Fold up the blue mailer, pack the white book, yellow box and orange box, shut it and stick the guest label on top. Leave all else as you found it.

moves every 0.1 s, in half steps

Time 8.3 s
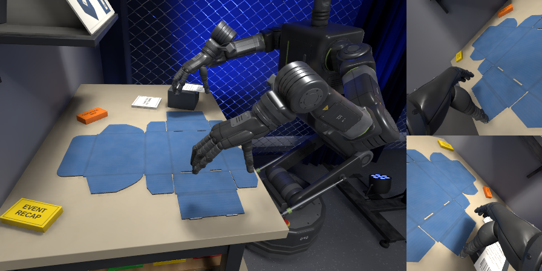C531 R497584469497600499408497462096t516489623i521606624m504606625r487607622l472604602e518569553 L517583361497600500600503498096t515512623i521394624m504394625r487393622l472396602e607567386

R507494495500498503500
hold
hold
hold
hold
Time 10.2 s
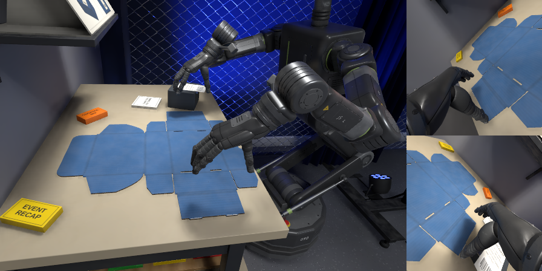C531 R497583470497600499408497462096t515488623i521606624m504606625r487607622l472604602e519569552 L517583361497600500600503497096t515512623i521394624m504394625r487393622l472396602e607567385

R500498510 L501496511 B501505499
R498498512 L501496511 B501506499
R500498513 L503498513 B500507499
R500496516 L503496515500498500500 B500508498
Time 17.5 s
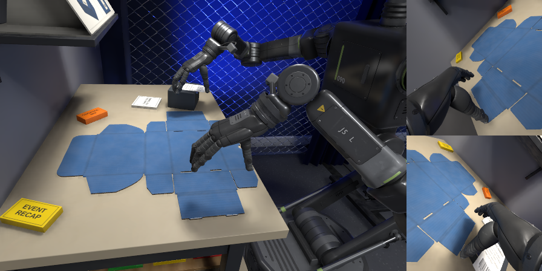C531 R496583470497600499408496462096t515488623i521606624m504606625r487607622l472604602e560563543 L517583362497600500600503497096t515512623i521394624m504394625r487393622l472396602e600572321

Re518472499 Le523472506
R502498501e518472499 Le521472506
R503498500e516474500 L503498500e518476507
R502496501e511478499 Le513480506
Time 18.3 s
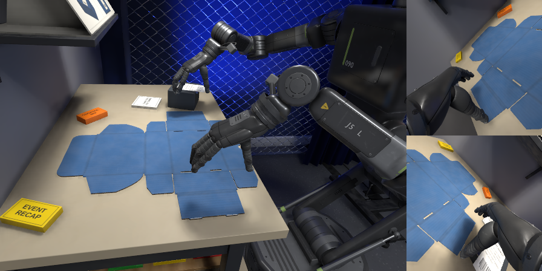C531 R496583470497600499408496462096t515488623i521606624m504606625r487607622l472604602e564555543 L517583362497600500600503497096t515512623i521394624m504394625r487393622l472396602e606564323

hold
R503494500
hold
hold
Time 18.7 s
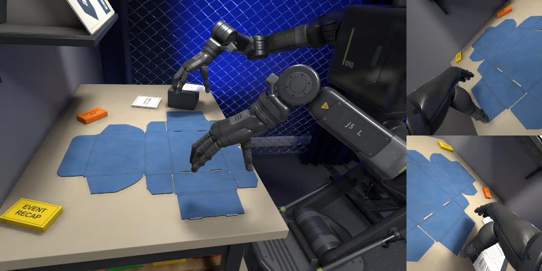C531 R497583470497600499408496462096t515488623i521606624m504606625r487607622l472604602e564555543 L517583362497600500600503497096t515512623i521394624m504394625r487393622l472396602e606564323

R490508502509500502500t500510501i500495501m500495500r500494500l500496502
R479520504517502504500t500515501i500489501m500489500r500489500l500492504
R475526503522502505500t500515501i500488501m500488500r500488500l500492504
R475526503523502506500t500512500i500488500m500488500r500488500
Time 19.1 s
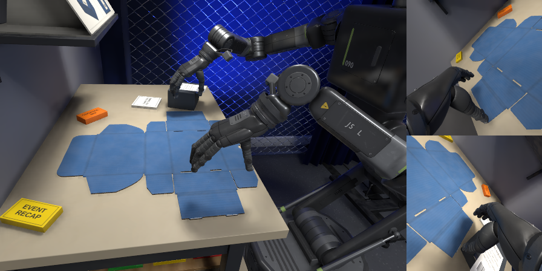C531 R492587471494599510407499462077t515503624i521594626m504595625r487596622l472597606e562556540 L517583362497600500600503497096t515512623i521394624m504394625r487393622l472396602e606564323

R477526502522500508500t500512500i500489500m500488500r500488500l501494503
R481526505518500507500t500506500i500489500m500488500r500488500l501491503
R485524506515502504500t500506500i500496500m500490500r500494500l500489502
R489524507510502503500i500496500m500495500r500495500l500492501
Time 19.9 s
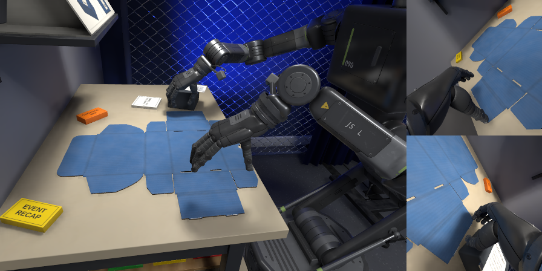C531 R487598474490597524407500463046t515518624i521579625m504580625r488581622l473583609e561559536 L517583362497600500600503497096t515512623i521394624m504394625r487393622l472396602e606564323

R504516511t499494501i500502501m500500501
R504512511
R504506511
R503502513500498500500
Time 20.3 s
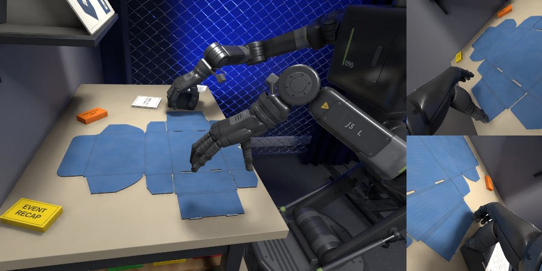C531 R488601477490597524407500463050t514515625i521580626m504580626r488581622l473583609e562560537 L517583362497600500600503497096t515512623i521394624m504394625r487393622l472396602e606564323

R504500514500496500500
R505500517500492500500
R506500518500488500500
R505502522502486501500t498497500
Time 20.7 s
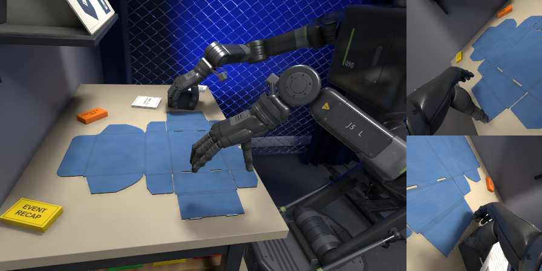C531 R488600478488597523410499456046t521518625i521580626m504580626r488581622l473583609e564558541 L517583361497600500600503497096t515512623i521394624m504394625r487393622l472396602e606564323

R506502528502484501500t495495500
R506504533500482500500
R505506538500482500500t489491499
R506508541501482498500t487489499
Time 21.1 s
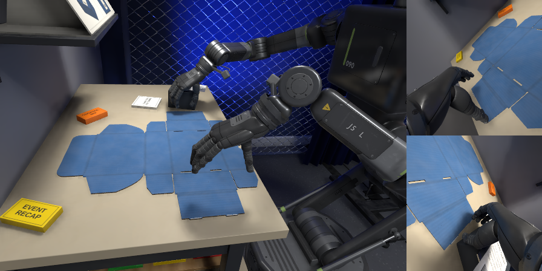C531 R490600480486597521415499447043t526522624i521580626m504580626r488581622l473583609e566557544 L517583361496600500600504497096t515512623i521394624m504394625r487393622l472396602e606564323

R503508544503482500500t485487499
R502508545502482501500t483484500
R499508540t481484499e518482525
R496506530500492500500t479484499
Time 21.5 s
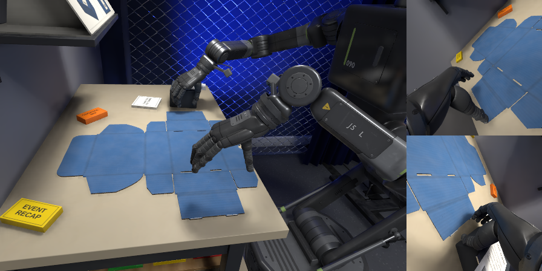C531 R491600483485597521419500441049t527516624i521580626m504580626r488581622l473583609e568555548 L517583361496600500600504497096t515512623i521394624m504394625r487393622l472396602e606564323

R498498506498496499500t477485498
R502488478496500499500t476488498
R505474455490506497500t475493497
R510466444485512496500t481497497
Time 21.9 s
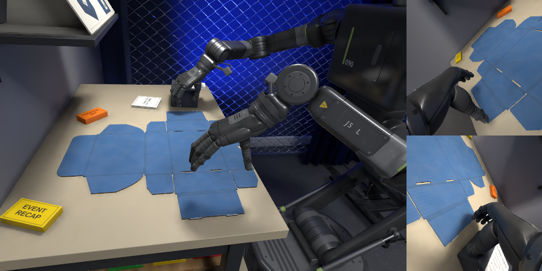C531 R491598478487598517417499444061t502504622i521580626m504580626r488581622l473583609e567555545 L516583362497600500600503497096t515512623i521394624m504394625r487393622l472396602e606563323

R512468438481516492500t499504500
R512470438479520491500t513508502
R509468438476522491500t516509503 L503498500
R508470442476522491500t512506502
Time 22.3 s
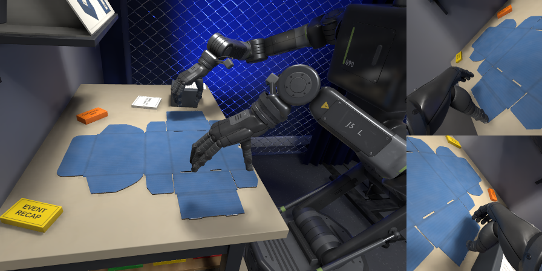C531 R493591463496600501409496459053t513512624i521580626m504580626r488581622l473583609e562558537 L517583362497600500600503497096t515512623i521394624m504394625r487393622l472396602e606563323

R506478464487514494500
R504490485494506498500
hold
hold
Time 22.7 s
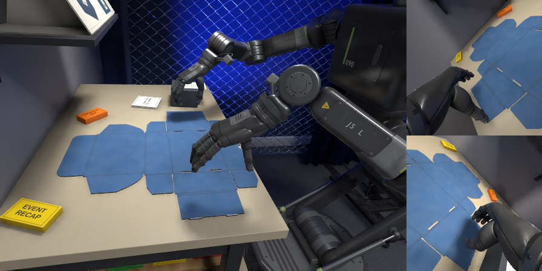C531 R494590461497600498408496462052t515513625i521580626m504580626r488581622l473583609e561559535 L517583362497600500600503497096t515512623i521394624m504394625r487393622l472396602e606563323

hold
Lt505497501i500497499m500499500
Lt534476501i501487494m500492499r500497499
Lt557446489i503478488m500478495r499488496l498496497
Lt554419469i505468477m500465486r497475488l494493495
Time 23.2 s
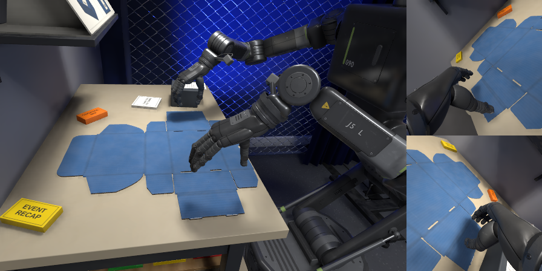C531 R494590461497600498408496462052t515513625i521580626m504580626r488581622l473583609e561559535 L517583362497600500600503497086t560480621i523380617m504379623r487386619l471395602e606563323

Lt518410453i505474479m500467483r496472484l491487489
Lt486431460m500479486r496480486l490484486
Li501494493m500489491r498489491l493488489
Li500496496m501493493r499493493
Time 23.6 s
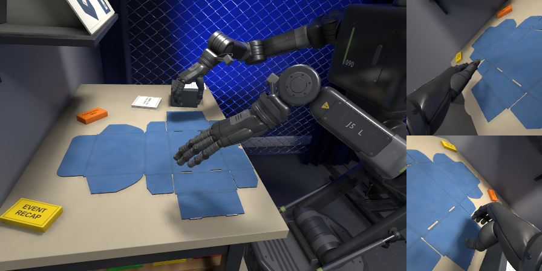C531 R494590461497600498408496462052t515513625i521580626m504580626r488581622l473583609e561559535 L517583362497600500600503497030t563401577i526361602m504352607r483361604l462381591e606563323

Lt492495498i500496496r499494493l499497497
Rt505503500i500504500 Ll500500499
Rt530518498i501515499m500511501r500504501 Lt498499500i500497496m500499499
Rt550541486i503542489m499535500r499515500l497508498 Li500497497r500499499
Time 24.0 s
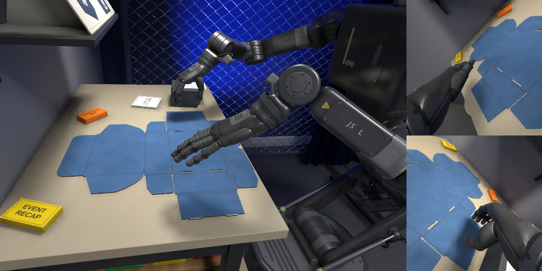C531 R494590461497600498408496462051t523517625i521585626m504582626r488581622l473583609e561559535 L517583362497600500600503497029t556396575i526357598m505347602r482356598l461381590e606563323

Rt549561468i505551479m500557489r497540494l492522492 Li500499498l499496495
Rt521569455i504540478m500559477r496554481l490531484
Rt490557459i503521484m501540477r496546477l491529481
Rt485532477i501509492l495517486 Lt501500499i500501500
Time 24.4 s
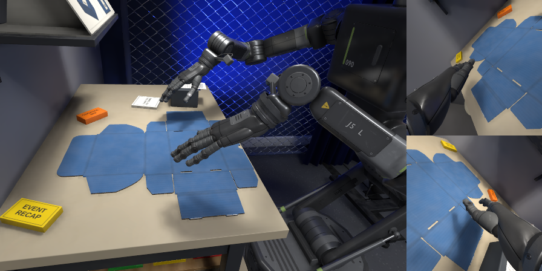C531 R494590461497600498408496462036t569590583i526636604m504648608r484635608l463612595e561559535 L517583362497600500600503497028t555396575i526358600m505347602r482355597l461380589e606563323

Rt492512490i501508492m500506494r499509491l498508493 Li500501500
Rt496504498m500502497r499504496l499505495 Li500501500
R492506494t496501501m500502497 L487512507t499500500i501496495
R477522481i500501499m500502497 L461536520t499500500
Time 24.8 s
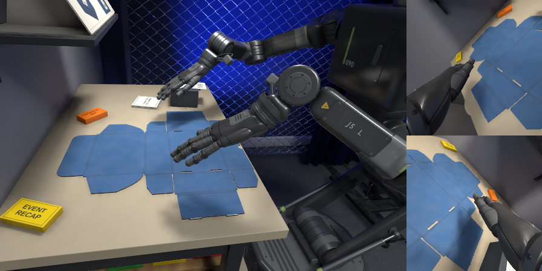C531 R493591460497600498408496462029t556604574i527643597m504652604r482645598l461623586e560560533 L515585363497600500600503497027t556396574i526361602m505347602r482355597l461380588e604565326

R463536473t498500501m500501498 L439556531
R458540469m500502497 L432562533
R458538469 L432562533
R460536467m500503496 L434560534
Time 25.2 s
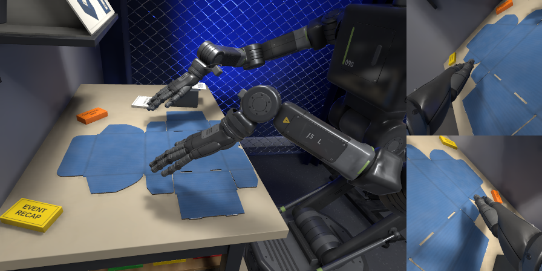C531 R485599454497600499408497461029t555603575i527643597m504651605r482645598l460623586e557562526 L502596368497600500600503497028t555396574i526359601m505347602r482355597l461379588e597568334

R469528475 L449546525
R484514487 L474522513
L495502503
R504496501
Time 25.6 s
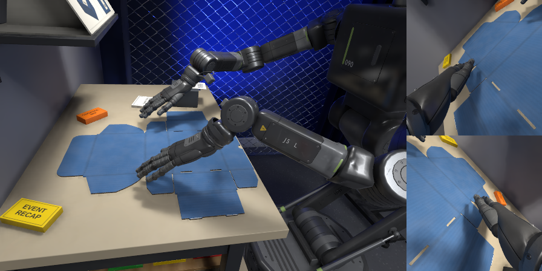C531 R480603451497600499408496461029t555603575i527643597m504651605r482645598l460623586e556563521 L495603372497600500600503497028t555396574i526359601m505347602r482355597l461379588e592569339

hold
Li500501500
Li500497496
R501498498 L501500498
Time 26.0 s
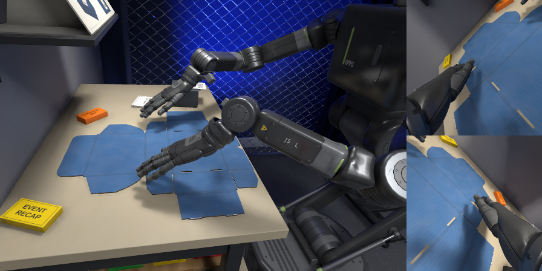C531 R480603451497600498408496462029t555603575i527643597m504651605r482645598l460623586e556563521 L495603372497600500600503497027t555396574i526361603m505347602r482355597l461379588e592570339

L501500498
hold
hold
Li500501500
Li501497496
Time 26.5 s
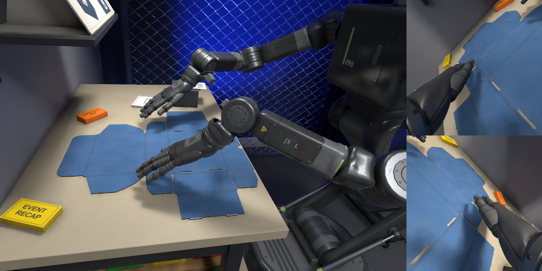C531 R480603451497600498408496462029t555603575i527643597m504651605r482645598l460623586e556563521 L495603371497600500600503497027t555396574i526361602m505347602r482355597l461379588e592570339

R500500500 L502500501
R503516497 L502516501
R505532497e502508494 L503532503l500501501
R507540495e504510495 L504540501i500501500
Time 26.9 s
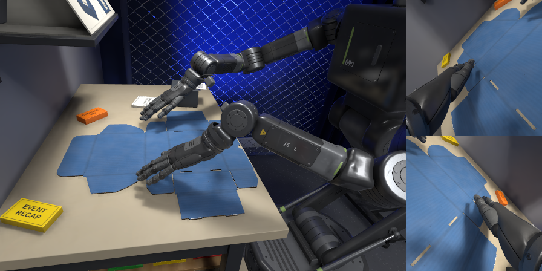C531 R481606450497600498408496461029t555603575i527643597m504651605r482645598l460623586e556564520 L496607371497600500600503497028t555396574i527359600m505347602r482355597l461379588e593571340

R504534498 L502534501502498501500i500497496l499498497
R504530498 L502528501i500497496
R503522500 L503522503l499496495
R503512500m500503497 L503512500
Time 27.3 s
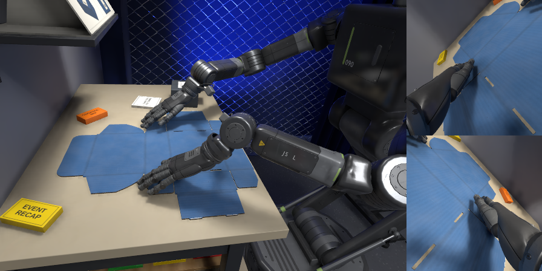C531 R481613450496600498408496461029t555603575i527643597m504652605r482645598l460623586e557566520 L496613372496600500600504498028t555396574i526359600m505347602r482355597l460380589e594573341

R502506501501500498500m500502497 Li500497496
Li501498496
Rm500502497 Li501498496
Rm500500499 Li501498496
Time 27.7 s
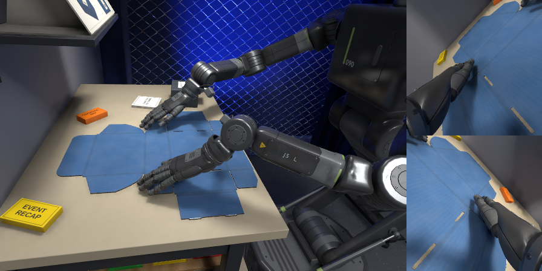C531 R481614450496600499408496462031t555603575i527644597m504655600r482645598l460623586e557566519 L496613372495600500600505498029t555396574i526358599m505346601r482355597l460380588e595574341

R509500502m500499500 L509502502i501498496
R524498502m500498502 L524500509i501498495
R543496504m500499501 L540498514
R557494505m501498503 L554496516
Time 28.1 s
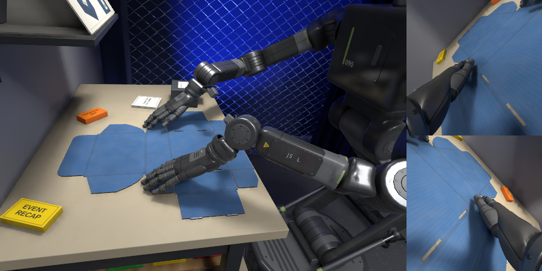C531 R485614450497600499408496462031t555603575i526644596m504655599r482645598l460623586e559567522 L499613373495600500600505498030t555396574i527356595m504345600r482355597l460379588e597575340

R562496509m501499501 L561496513i500500501m500502503
R565496512m501499501 L567496513i499502504m500502503
R567498513m500498502 L567498513
R565498512 L566498514i500501501m500501501e537504476
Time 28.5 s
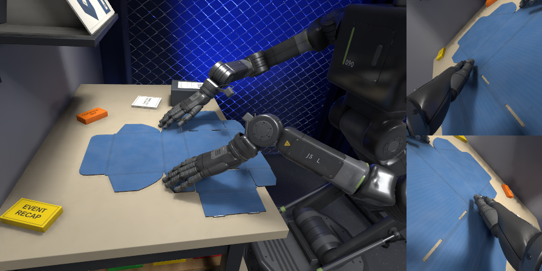C531 R498613452497600499408496462030t555603575i526644597m505654601r482645598l460623586e565570529 L512613376495600500600505498029t555396574i527357597m504346602r482355597l460379588e606578336

R559498509 L560500512
R549498509m500498502 L552500509i500499499m501500500
R538500507m500498502e513498518 L541498507m501501501
R529500505m500498503e507496513 L529498505
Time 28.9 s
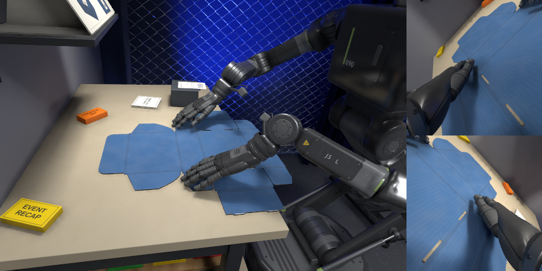C531 R508613454496600499408496462030t555603575i526643597m504653602r482645598l460623586e569570535 L523613378496600500600504498030t555396574i527356597m504345601r482355597l460379588e613578332

R520500504 L519498505
R512500502m501498503 Lm501502502
Rm501499502
Lm501503502
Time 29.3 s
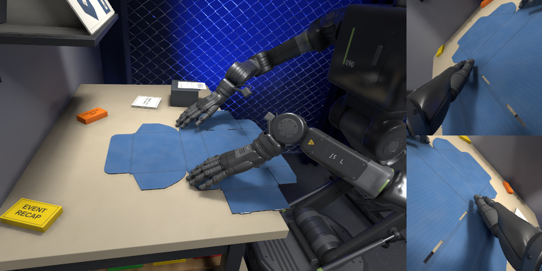C531 R511613455497600499408496462030t555603575i526643597m504654602r482645598l460623586e570570536 L525613379496600500600504498030t555396574i527356597m505346602r482355597l460379588e614579331

Ll500501501
R501498498m501500500 L501498498m500502502l500498497
R502480491499500504500 L495480493500504500500m500501501
R502456481498498509500 L485456483502508501500
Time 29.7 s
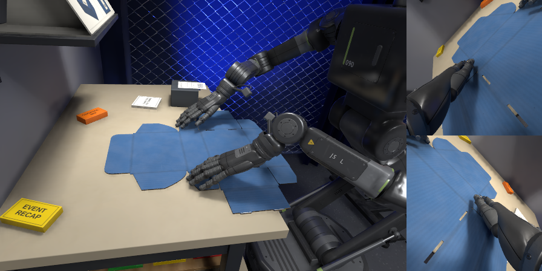C531 R511612454496600498408496462030t555603575i526643597m505654602r482645598l460623586e570570536 L525612378496600500600504497029t555396574i527356597m505348602r482355597l461380589e614578331

R512454466496496517500m500499501 L479450472503514505500
R528474456493494525500 L479464462504518508500m500499500
R544498448490494531500 L481482454504522511500
R552508442488492534500 L482492449506526512500m500499499
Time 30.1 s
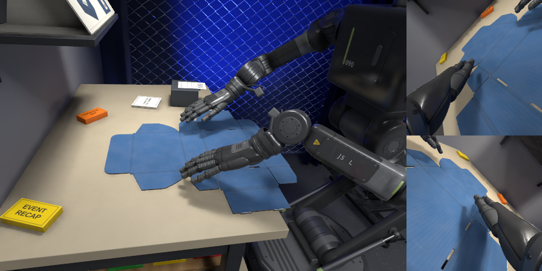C531 R515606446480598494411479459030t555603575i526643597m505653603r482645598l460623586e572574534 L520605371491600503598509485029t555396574i527356597m505347602r482355597l461379588e614572325

R553512437490492535500m500500499 L480500448507530513500
R552510439490492535500e541548474 L479504447507530513500
R549508437488492537500e542546470 L477506446507530513500
R546510437488492537500e545546467 L477506446507530513500
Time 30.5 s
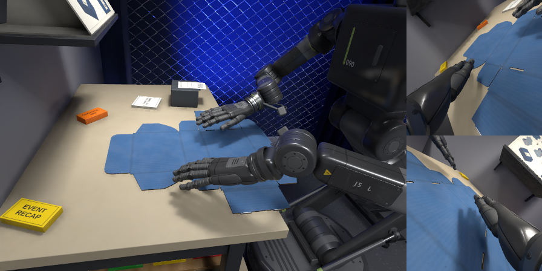C531 R525608432457589484422454457030t555603575i526643597m505653602r482645598l460623586e580584528 L515605360484598511592519465029t555396574i527356597m505347602r482355597l461379588e618567320

R543510437490492535500 L476506447506530515500
R542508439490492535500 L472504449506530515500
R537512445489494532500 L469506452506530515500
R531518453491494527500 L470506455507530513500
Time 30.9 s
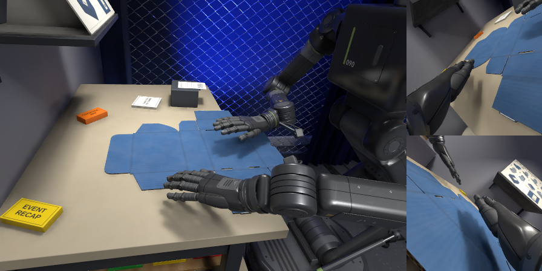C531 R533611418436573474440432458030t555603575i526643597m505653602r482645598l460623586e592595519 L508607348477595521579531446029t555396574i527356597m505347602r482355597l461379588e613566322

R519528467493496518500e520518475 L469508459506530512500
R511538480496496512500 L468510464504528514500
R504546495 L469520475503524513500
R502550501 L472532487502518510500
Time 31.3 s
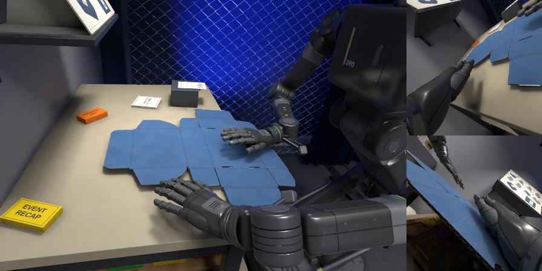C531 R535619414432568471446427458030t555603575i526643597m505653602r482645598l460623586e594597516 L502611342473592529564540434029t555396574i527356597m505347602r482355597l461379588e600567330

R500536503 L474530520501512506500
L476518552l500501501
Rt500501499m500499502 L478512572l499498497
Rm500500501 L480516576
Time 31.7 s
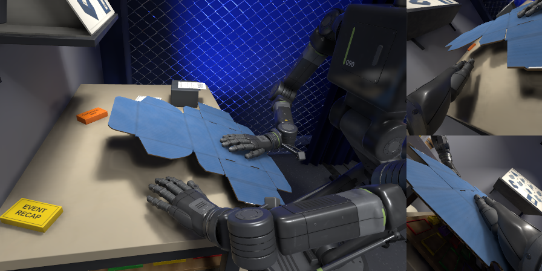C531 R535622414432567471446427458029t555604574i526644597m505653602r482645597l460623586e595597516 L497615350473591531561541432029t555396574i527356597m505347602r482355597l461380589e596568335

R500502503 L480518576
Rt500500501 L481520575e487512526
Rt501499501 L482518576e487510526
Rt499500501 L482514573e487512528
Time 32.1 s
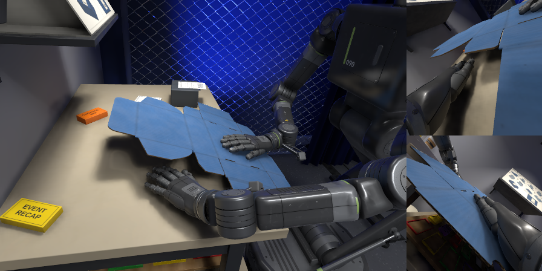C531 R536622413432568471446427458030t557604574i526644597m505653602r482645597l460623586e595597515 L493619365473591530561541432029t555396574i527356597m505347602r482355597l460379588e594571340

R501504506503502490500t497501500 L487508554e490510522
R508508506508502478500t499500500 L494502523500502500500e492502509
R512510507508502471500 L497494500
R514512508510500469500t502499501m499500500 L498494496498502499500
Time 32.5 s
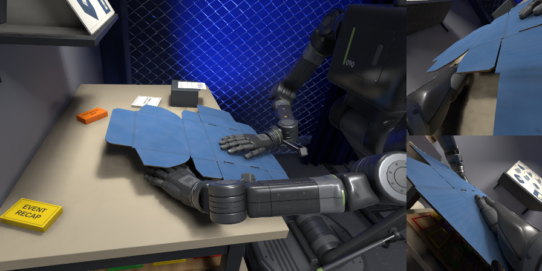C531 R538623414443578474435438456029t553605574i527644596m505654601r482645597l460623585e594596516 L491620372473591530561541432029t555396574i527356597m505347602r482355597l460379588e591572343

R512512507511500468500m499500500 L497494497498502499500
R512514507511500468500t503498501r501500500l499501499e474490497
R509514508512500466500t503498501 L497494500500502500500
R509516508512500466500i501498503r501499501l500501499 L496492499500504500500
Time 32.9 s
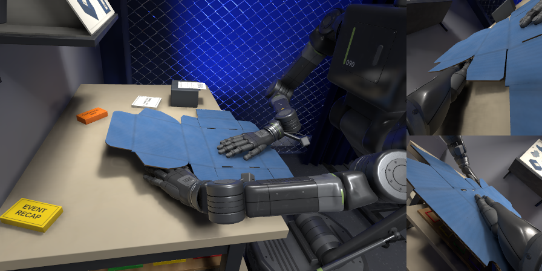C531 R540623415459588477425453454031t554605574i527645594m504656599r482647595l460624584e590595516 L491620371474592530560540431029t555396574i527357597m505347602r482355597l460379588e590571343

R508516506511500473500i500497504l500499501 Ll500498497
Rt502498502i500496505m499497504r500497503 Lt499500500
R502518504i500497504m499496505r500496505
Ri500496504m499495505l500499500 Lt500499500
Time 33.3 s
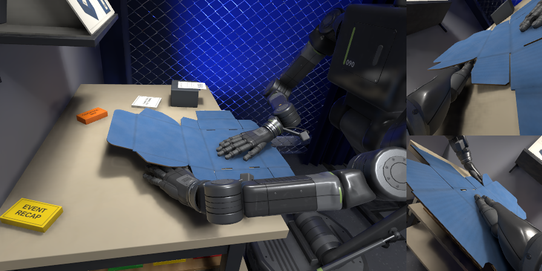C531 R541623415466592479421460453032t555604574i527646594m505657598r482648594l460624584e588594515 L491619371474592530559540430029t555396574i527357597m505347602r482355597l461379588e589570344

Rt501499502i500496505r500496505l500499501 Lt500499500
R502520504m499494507r500494506l500497502 L502484501498502499500t501500500
R502522504t502498502i500494507m499495506r500494507l500498502 L507458503500512500500
R502524504l500498502 L515432504500520500500t502500500
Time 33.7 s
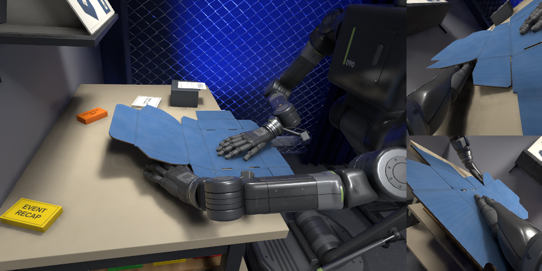C531 R541623415465591479422459453032t555604574i527646594m504656598r482647595l460623584e588594515 L491616372475592531557540428029t555396575i527357597m505347602r482355597l461379588e590569343

Rm500493508r501495506l500498502 L523424503497522497500
Ri500493508r501493507 L534428502495522493500t503500498
R503524505i500492508m500493508r501493508l501498503 L546434504497520487500
Rm499492508l501497504 L556440504498520480500t502499498
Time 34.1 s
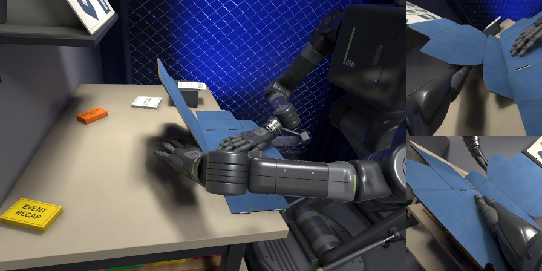C531 R541623415464591478422458453031t555604575i527645595m504655600r482646596l460623585e589594515 L500600372486594532546535418029t554396575i527357597m505347602r482355597l461379588e591563335

Ri500492508m499492509l501498503 L566450507500518474500
Rt501499501r501493508 L574462511501514473500t503500498e519482467
Ri500492508m499492509 L578476514505510471500t502500498
L581486517509508473500t504501499
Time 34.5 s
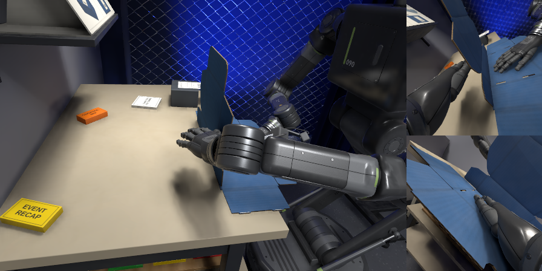C531 R541623415464591479422458453031t555604575i527644596m504654600r482646597l460622586e589594515 L513593374504594533544528415028t554395574i527357597m505347602r482355597l461379588e595561330

Rt501500500i500492509m499491509 L585500519510506475500t503501499
Rl500499501 L585510519510504475500t504502500
Rt502500500i500491509m500491510r501493507 L582520520510502475500t504502500
Ri500492509 L576526518510502478500
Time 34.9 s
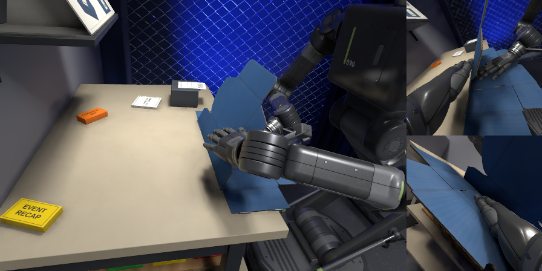C531 R541623415464591479422458453030t556604575i527644596m504654601r482645597l460622586e589594515 L532595378522589539547526415028t554395573i527357597m505347602r482355597l461379588e605565325

Rt502499500 L570530515508502481500t504502501e548514482
Rt499500500i500492509r501493507 L560534512507500485500t505502501e541510484
Rt501500500i500492508 L548536511504500488500
Ri500491509 L535528508505500491500t502501501
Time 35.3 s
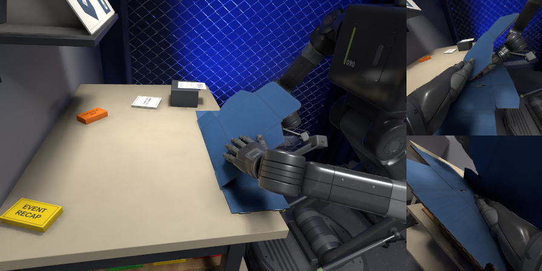C531 R541623415464591479422458453031t556604574i527644596m504654601r482645597l460622586e589594515 L545601381532584544550525417030t559397573i526356596m505347602r482355597l461379588e613567322

Rt501500500 L518516507t499500501
Rm500491509r501493508 Lt499500501l500501501
Rt499500500 Lt498500501i502503503m501501502l499498497
Rt500500501l501500501 L488496498495504503500t498500501i503503504
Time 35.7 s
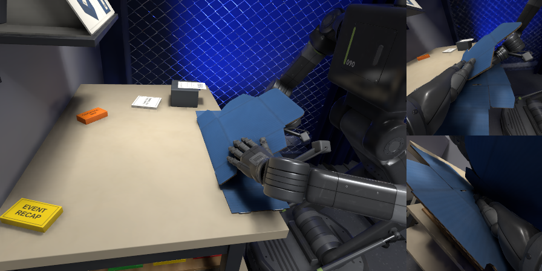C531 R541623415464591479422458453030t557604574i527644597m504654601r482645597l460622586e589594515 L547603382532583546551526418032t559397574i525355594m504345599r482354596l461380589e615568322

Rt499500500m500490510 L456474488490500512500t497500501i503503504m501502503r501501502l499497496
Rr501493507 L426454477487496523500i503503504m501503504
Rl500500501 L417450466485492529500i500502502m500501502r500500501
R503518505t498501500l500500499 L427460459485488529500t501500500i499500499l500498497
